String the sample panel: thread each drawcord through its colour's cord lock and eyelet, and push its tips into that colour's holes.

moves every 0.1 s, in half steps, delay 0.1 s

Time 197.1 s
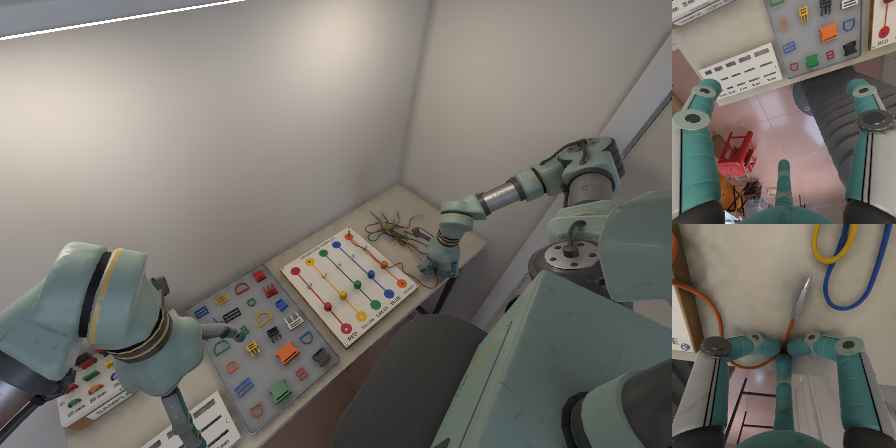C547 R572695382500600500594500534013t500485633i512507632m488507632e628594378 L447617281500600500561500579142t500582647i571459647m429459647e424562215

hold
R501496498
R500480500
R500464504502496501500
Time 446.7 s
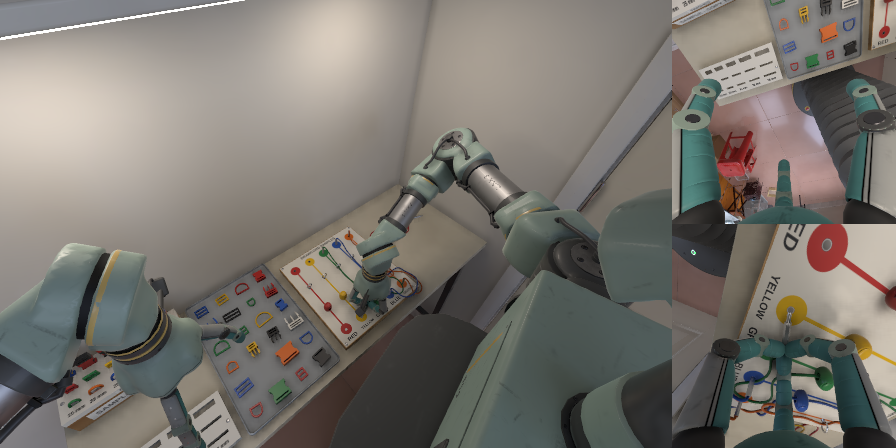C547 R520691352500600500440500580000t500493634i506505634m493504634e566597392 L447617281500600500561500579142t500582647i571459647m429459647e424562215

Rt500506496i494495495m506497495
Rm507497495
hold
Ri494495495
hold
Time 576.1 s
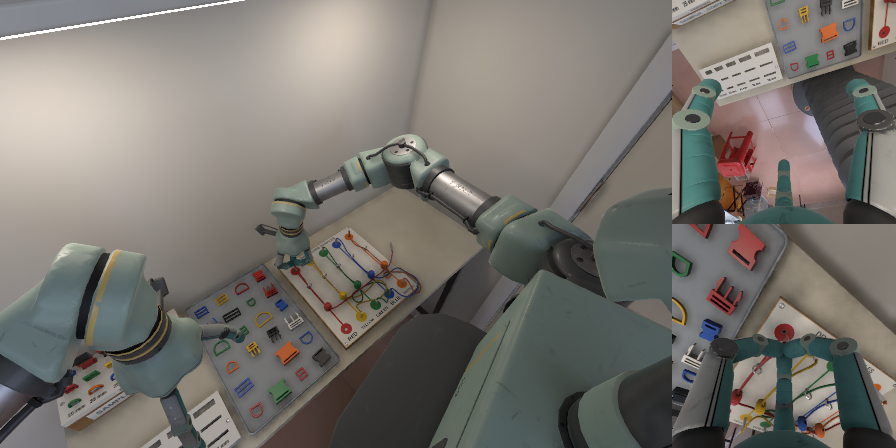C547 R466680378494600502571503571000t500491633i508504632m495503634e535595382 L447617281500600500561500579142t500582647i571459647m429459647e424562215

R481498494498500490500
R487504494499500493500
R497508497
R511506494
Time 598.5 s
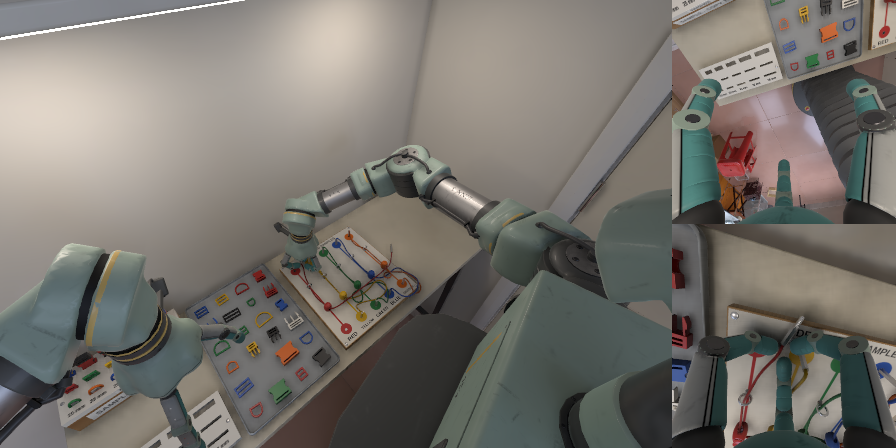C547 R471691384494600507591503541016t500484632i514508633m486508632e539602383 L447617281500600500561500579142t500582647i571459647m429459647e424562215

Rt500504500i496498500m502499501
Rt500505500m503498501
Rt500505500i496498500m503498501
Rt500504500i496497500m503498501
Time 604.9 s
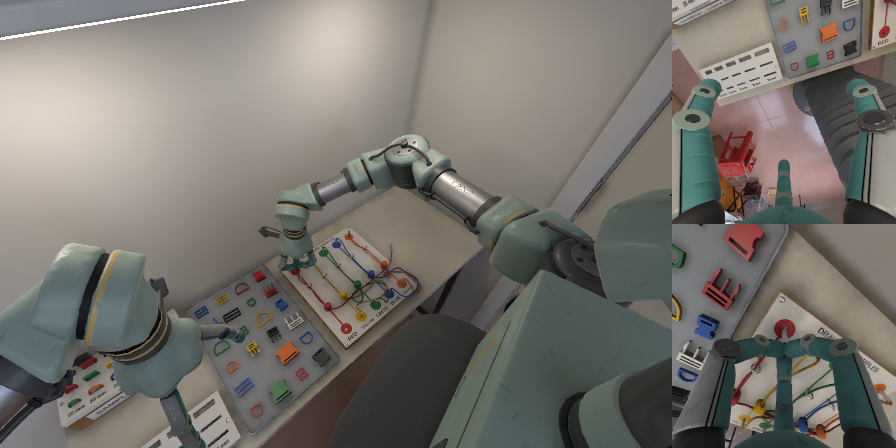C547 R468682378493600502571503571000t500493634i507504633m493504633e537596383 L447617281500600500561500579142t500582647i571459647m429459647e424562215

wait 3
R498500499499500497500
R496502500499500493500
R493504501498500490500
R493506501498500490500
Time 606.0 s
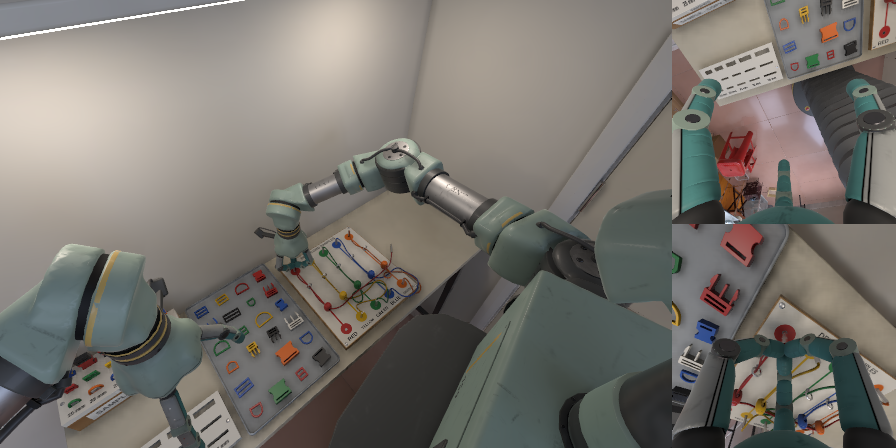C547 R466683378499600500571500571000t500493634i507504633m494504633e532597381 L447617281500600500561500579142t500582647i571459647m429459647e424562215

R505516498
R504516500
R503512499
hold
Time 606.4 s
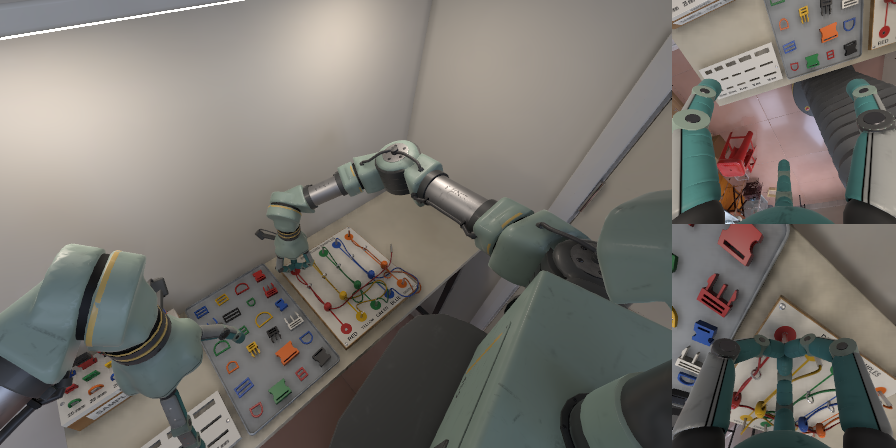C547 R466684378499600500571501571000t500493633i508504633m494505633e532598380 L447617281500600500561500579142t500582647i571459647m429459647e424562215

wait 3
R503504499
R503498499
R503494499
R503492499
hold
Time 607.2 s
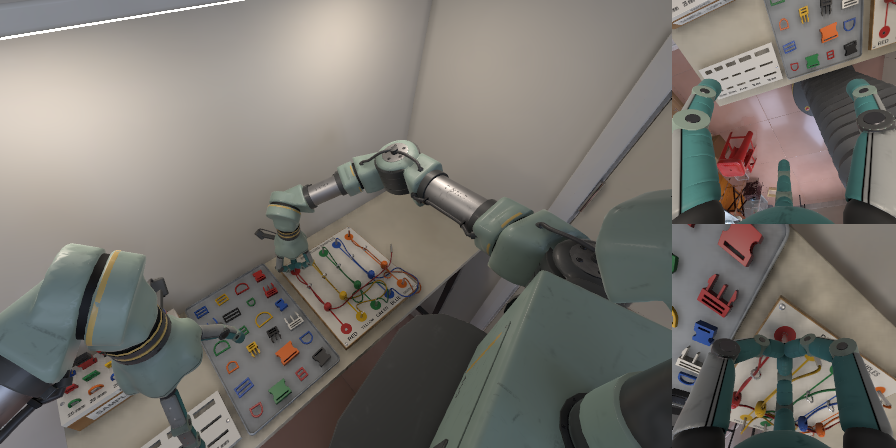C547 R466684378499600500571500571000t500493634i508504633m494505633e532597380 L446617281500600500561500579142t500582647i571459647m429459647e424562215

hold
hold
Ri494497496
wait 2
R503494499t500504496i495497496m504497496
R503490497t500499498i500500498m499500498
R503488499t500493499i505503499m494503499
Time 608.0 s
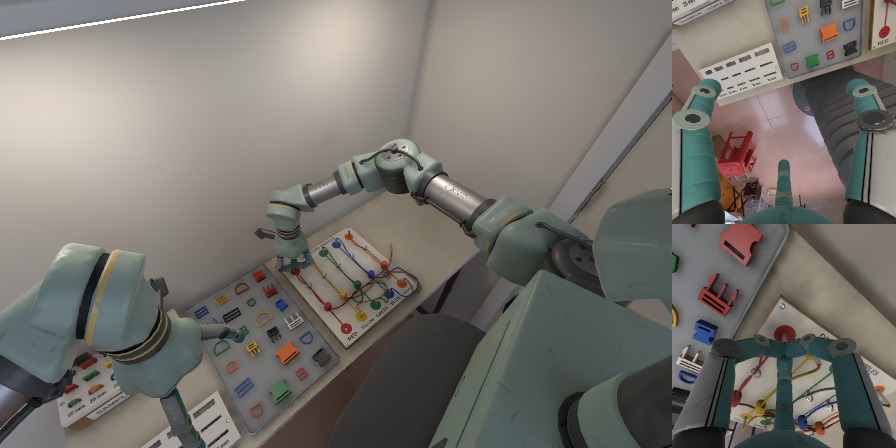C547 R466684378499600500571500571000t500493634i507504633m494504633e532597380 L447617281500600500561500579142t500582647i571459647m429459647e424562215

R501486498t500491500i507504500m492504500
R501486498t500492500
R505482498t500496500
R517464501500504500500
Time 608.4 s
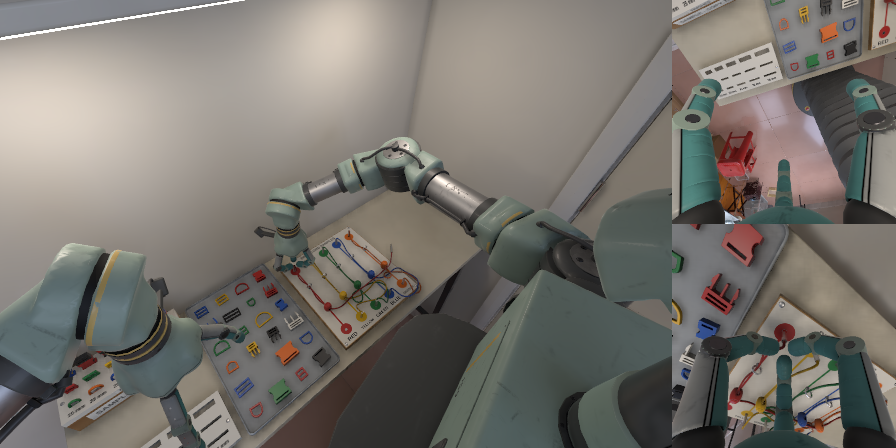C547 R466682378499600500571500571014t500484633i513507632m487508633e532596381 L447617281500600500561500579142t500582647i571459647m429459647e424562215

R536450507500512500500
R569456518500524500500
R600476525500536500500
R622494531498542499500
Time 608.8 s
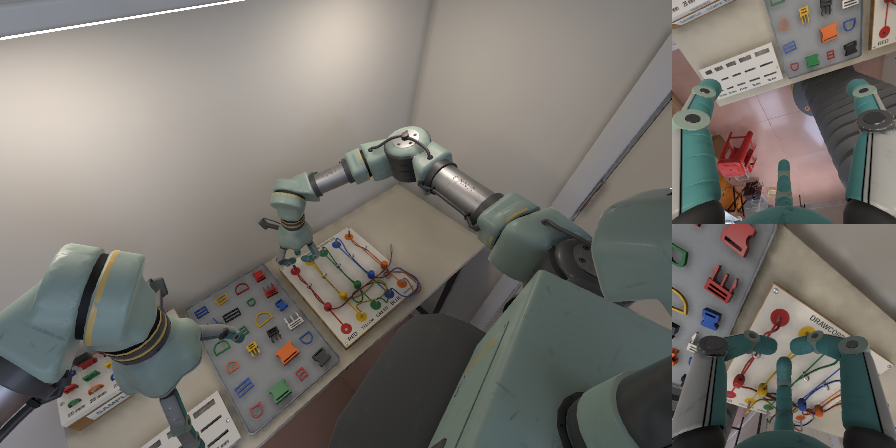C547 R472675379499600500575500566017t500483633i514508633m486508633e539591384 L446617281500600500561500579142t500582647i571459647m429459647e424562215

R627498531498546499500
R628498531498546499500
R627498531501546498500e611492521
R627498531501544498500
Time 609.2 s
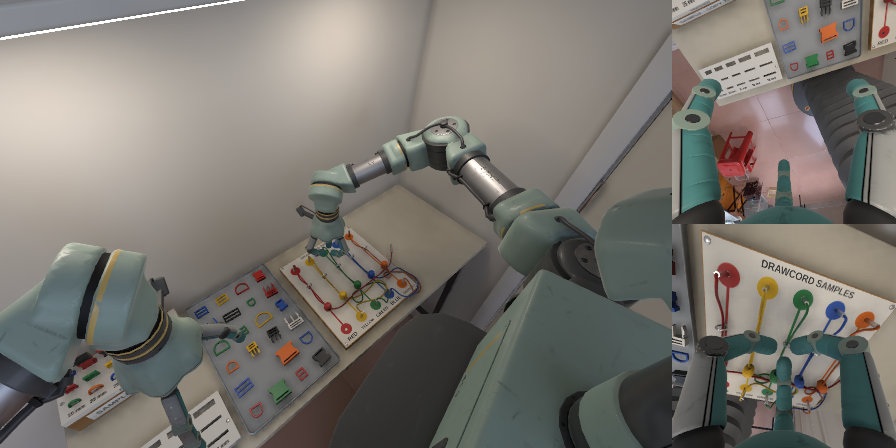C547 R494674385499600500590501543017t500483633i514508633m486508633e560590392 L447617281500600500561500579142t500582647i571459647m429459647e424562215

R625498530501544498500
R625498530500544500500
R625498530500546500500
R627498531498546499500
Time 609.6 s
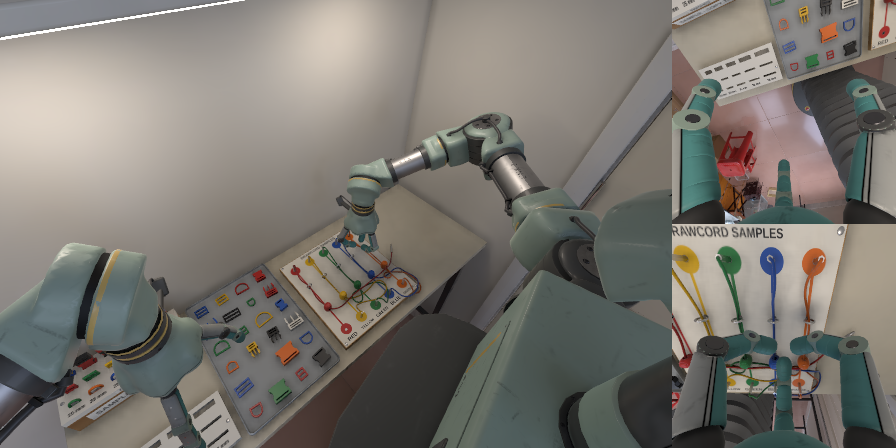C547 R517674391499600501599500516017t500483633i514508633m486508633e583589393 L447617281500600500561500579142t500582647i571459647m429459647e424562215

R623504529498544499500
R605530525501536498500
R580556518501528498500
R546568510501516498500
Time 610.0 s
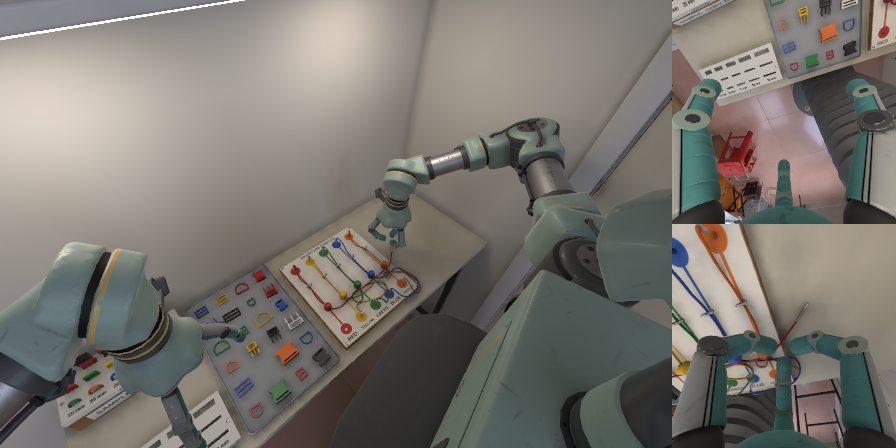C547 R539676397499600500599501488017t500483633i514508633m486508633e604590390 L447617281500600500561500579142t500582647i571459647m429459647e424562215

R519560502500508500500
R503536499
hold
hold
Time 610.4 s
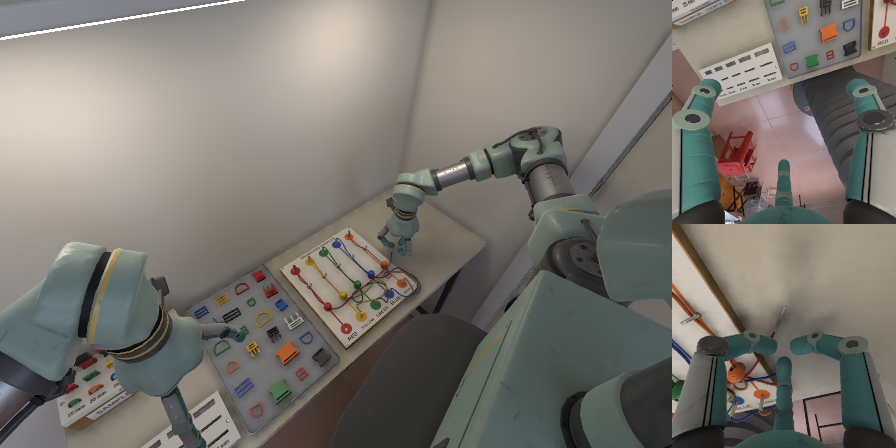C547 R544688398500600500598500481017t500483633i514508633m486508633e606594389 L447617281500600500561500579142t500582647i571459647m429459647e424562215

hold
hold
hold
hold
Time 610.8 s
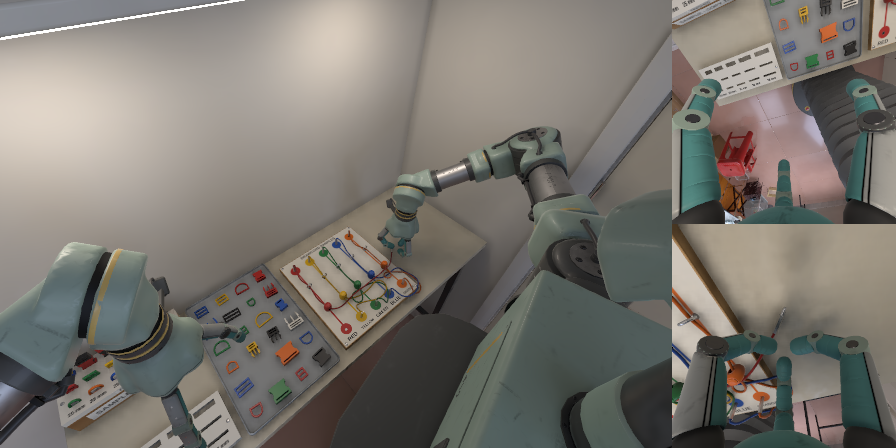C547 R544688398500600500598500481017t500483633i514508633m486508633e606594389 L447617281500600500561500579142t500582647i571459647m429459647e424562215

hold
hold
R499496497
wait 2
R494510504
R489522510
R486528511
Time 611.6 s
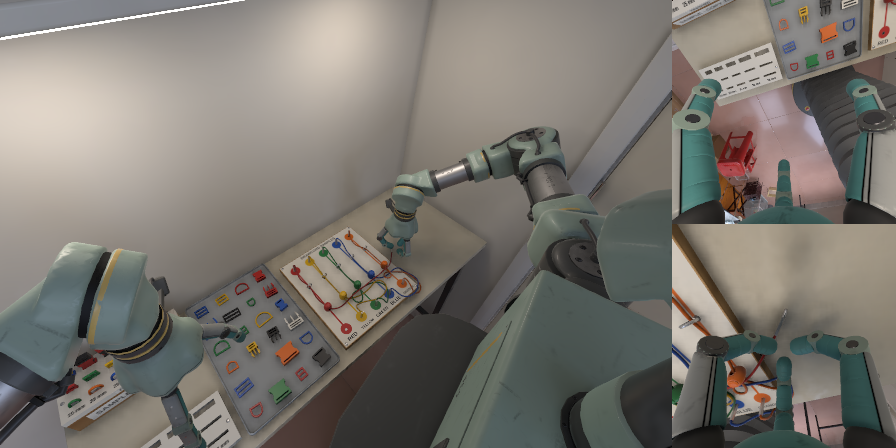C547 R544689399500600500598500481017t500483633i514508633m486508633e605594389 L447617281500600500561500579142t500582647i571459647m429459647e424562215

R489526510500502500500
R494522504
R500518500
R501510498e488498503
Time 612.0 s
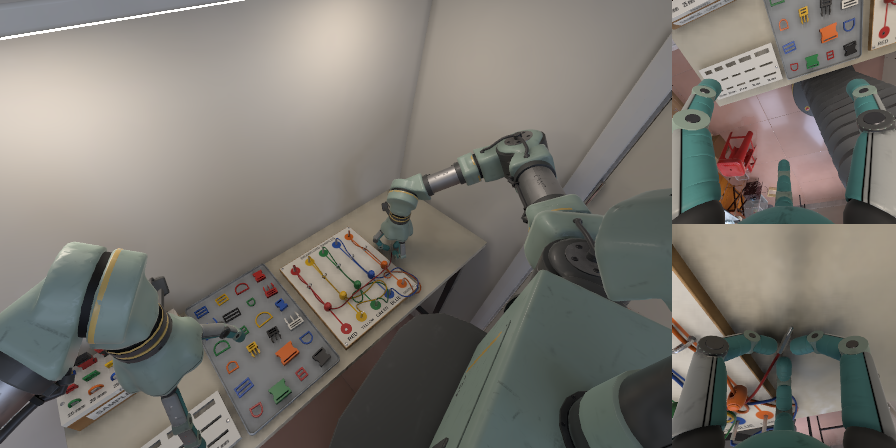C547 R542694401500600500598500480017t500483633i514508633m486508633e601597390 L447617281500600500561500579142t500582647i571459647m429459647e424562215

Re488496503
hold
hold
Rt500504500i497498500m503498500
Rt500505500i496498500m504497500
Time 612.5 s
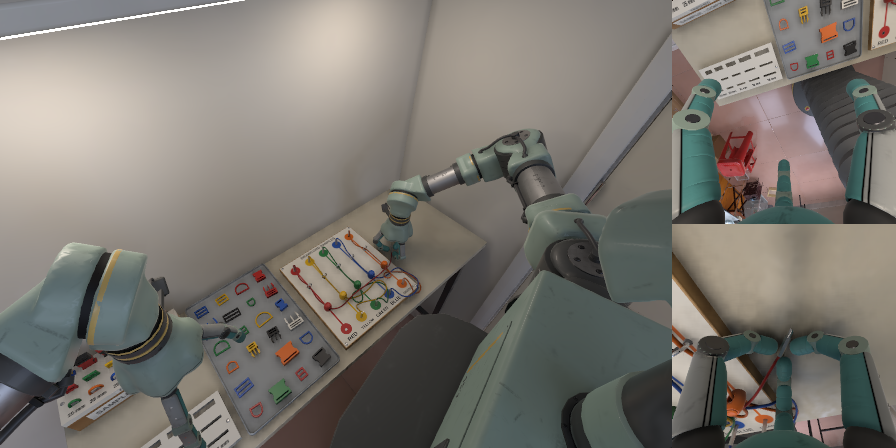C547 R542695401500600500598500480017t500483632i514508632m486508632e600596390 L447617281500600500561500579142t500582647i571459647m429459647e424562215

Rt500505500i496498500
Rt500504500i496498500m504498500
Rt500502500i496498500m504498500
Rt500499500i496497500m499500500
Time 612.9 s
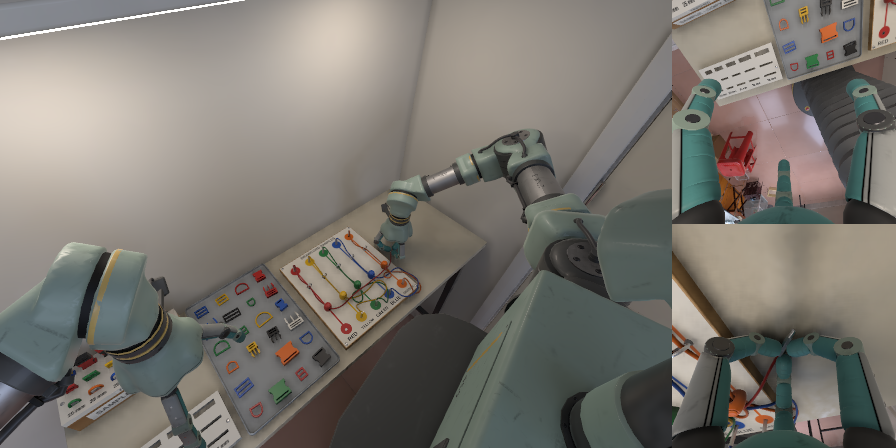C547 R541695401500600500598500480008t500488632i510506632m490506632e599596390 L447617281500600500561500579142t500582647i571459647m429459647e424562215

Ri496497500m499500500
Ri496497500
Ri496497500
Ri496497500
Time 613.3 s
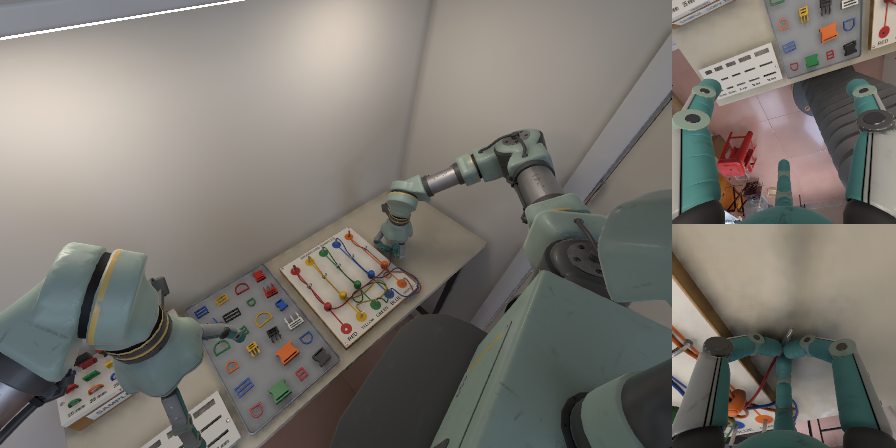C547 R542695401500600500598500480006t500487632i506505633m490506632e600596390 L447617281500600500561500579142t500582647i571459647m429459647e424562215

Ri500499500
Rt500503499i498498498m503499498
Rt500504498i497497496m505497497
hold
R502498496
R502494496
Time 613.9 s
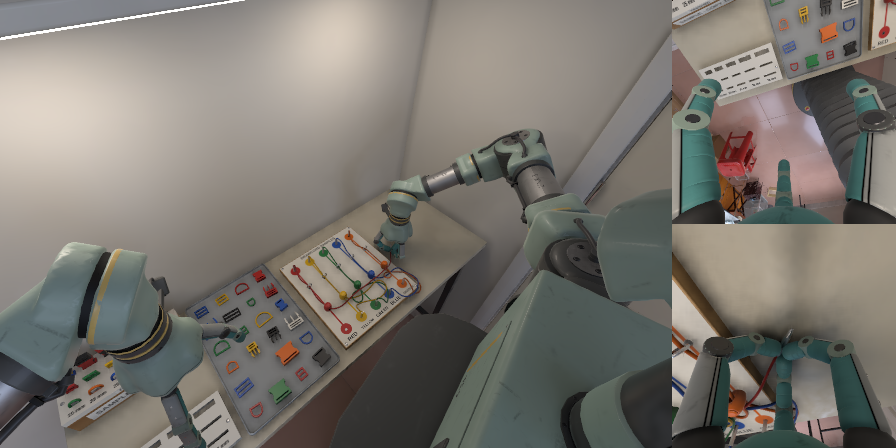C547 R542695401500600500598500480004t500488632i505504632m491506632e599596390 L447617281500600500561500579142t500582647i571459647m429459647e424562215

R502492496i496496497
R501488498
R501482498
R499462493
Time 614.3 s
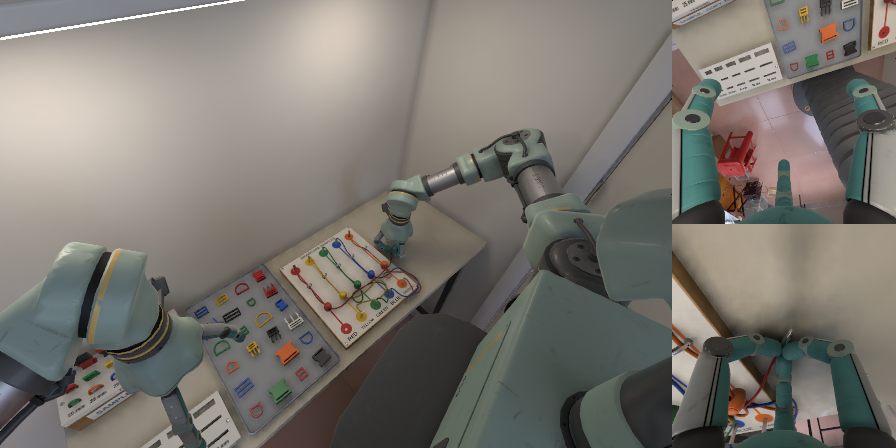C547 R542694401500600500598500480003t500488632i504504632m491505632e600596390 L447617281500600500561500579142t500582647i571459647m429459647e424562215

R499442488
R496426480500508500500
R493420473501520498500
R485414451501542498500
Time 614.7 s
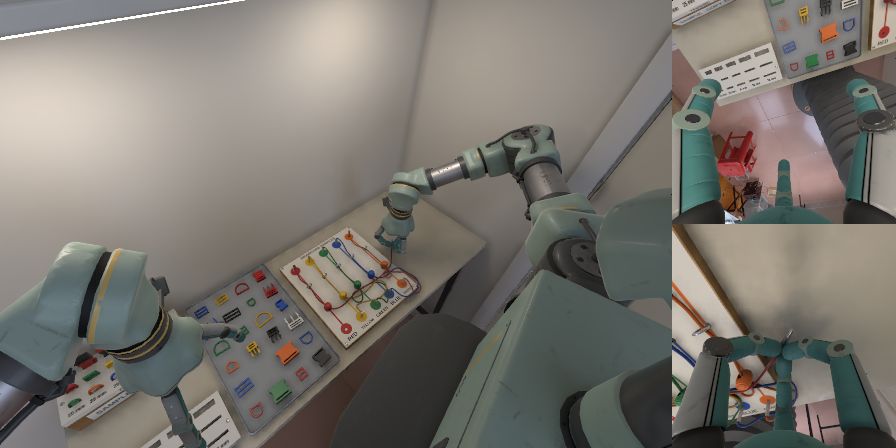C547 R541686400500600500598501479003t500488632i504504632m491505632e603593390 L447617281500600500561500579142t500582647i571459647m429459647e424562215

R478408433500564500500
R471408419500580500500
R462414413498588499500
R450436407498594499500
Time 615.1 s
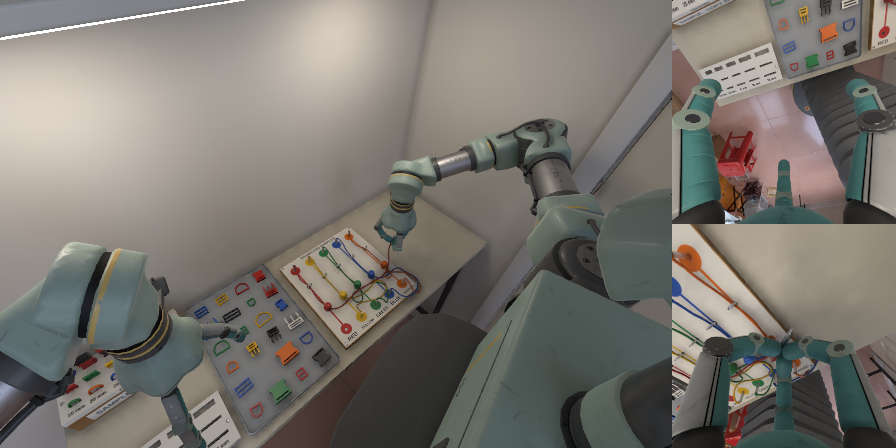C547 R538670389500600501585501447003t500488632i504504632m491505632e605589389 L447617281500600500561500579142t500582647i571459647m429459647e424562215

R436458403498600499500e417494520
R427482399500600500500
R420494400500600500500
R418504400498600499500
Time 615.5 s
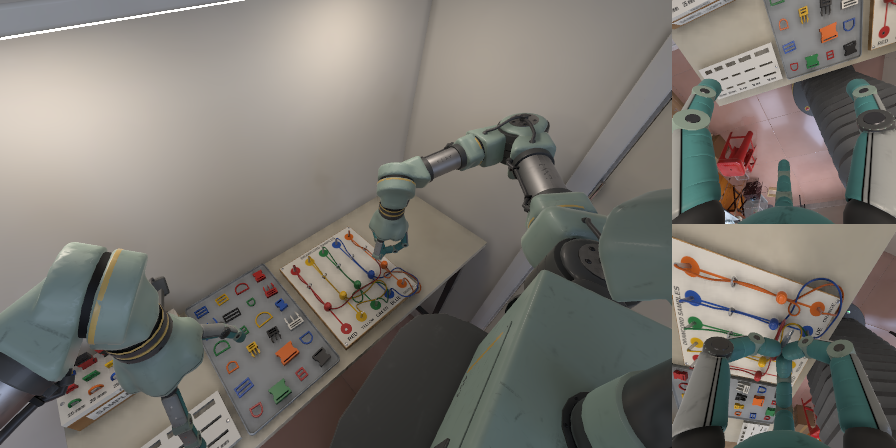C547 R527662373500600501540501408003t500488632i504504632m491505632e593588392 L447617281500600500561500579142t500582647i571459647m429459647e424562215

R417508401498600499500
R423518408500594500500
R426528416500588500500
R432540426499580502500
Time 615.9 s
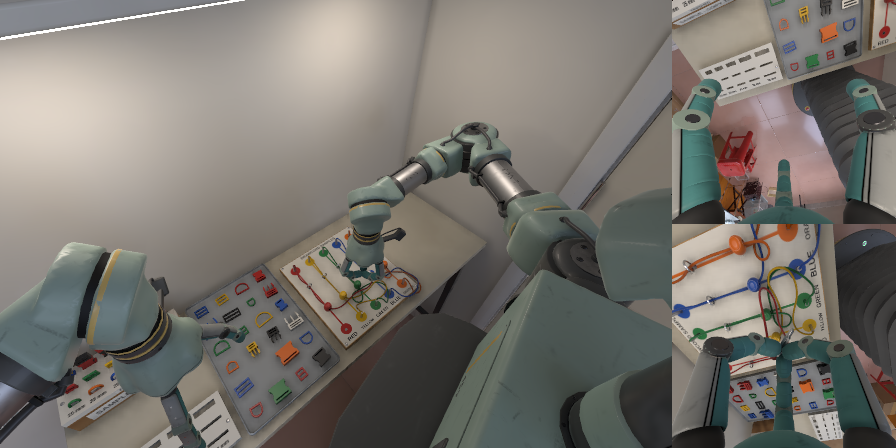C547 R512663355501600500480500402003t500488632i504504632m491505632e570594393 L447617281500600500561500579142t500582647i571459647m429459647e424562215

R437550435499576502500
R443558441499570502500
R449560447500562500500e432562465
R466558454500548500500
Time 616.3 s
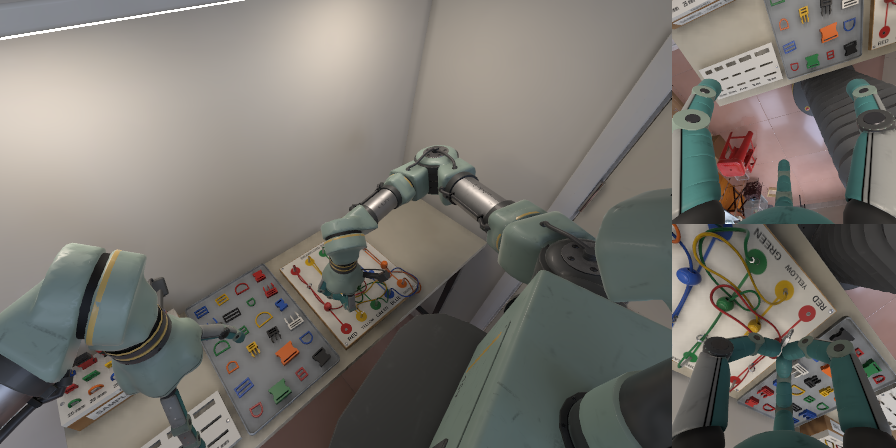C547 R500672343501600500436500423003t500488632i504504632m491505632e553607388 L447617281500600500561500579142t500582647i571459647m429459647e424562215

R481554463502534501500
R498552471501522503500
R507550475501514503500
R517540477
